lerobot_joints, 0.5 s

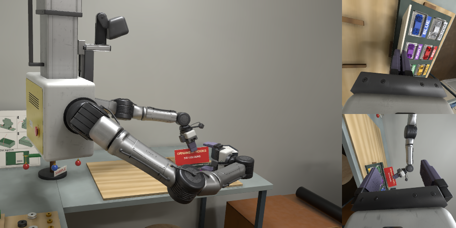R joints 51 38 -47 66 146 -94 1, 554 -218 992, -34 94 0, 0 0 100, 94. L joints 74 13 -76 33 83 -61 8, 765 168 880, 30 -27 -91, -18 -96 23, 2. Torso joints 324. Base. Camera -391 -1392 1493, 53 82 -22, 85 -53 7
{"right_j1.pos": 50.8, "right_j2.pos": 38.0, "right_j3.pos": -47.1, "right_j4.pos": 66.4, "right_j5.pos": 146.2, "right_j6.pos": -93.5, "right_j7.pos": 1.4, "right_grip.pos": 100, "left_j1.pos": 74.1, "left_j2.pos": 13.5, "left_j3.pos": -75.5, "left_j4.pos": 33.5, "left_j5.pos": 83.1, "left_j6.pos": -61.1, "left_j7.pos": 7.6, "left_grip.pos": 2, "t1.pos": 323.6, "forward.pos": 0.0, "left.pos": 0.0, "turn_left.pos": 0.0}

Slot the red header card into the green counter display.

{"right_j1.pos": 50.8, "right_j2.pos": 38.0, "right_j3.pos": -47.1, "right_j4.pos": 66.4, "right_j5.pos": 146.2, "right_j6.pos": -93.5, "right_j7.pos": 1.4, "right_grip.pos": 100, "left_j1.pos": 74.5, "left_j2.pos": 13.9, "left_j3.pos": -78.0, "left_j4.pos": 36.6, "left_j5.pos": 79.7, "left_j6.pos": -61.4, "left_j7.pos": 11.7, "left_grip.pos": 0, "t1.pos": 323.6, "forward.pos": 0.0, "left.pos": 0.0, "turn_left.pos": 0.0}
